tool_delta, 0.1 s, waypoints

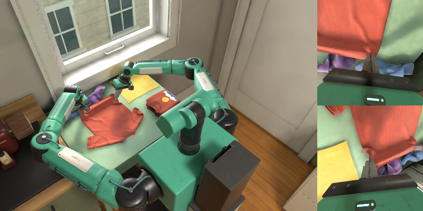R -252 1105 1092, -41 90 -14, -67 -41 -62, 2. L -440 1104 952, -3 98 20, -77 11 -63, 4. Base. Camera 1912, 0 74 67, 100 -1 0

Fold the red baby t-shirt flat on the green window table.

R500494514499500500502 L500502516500500500502 B500500500
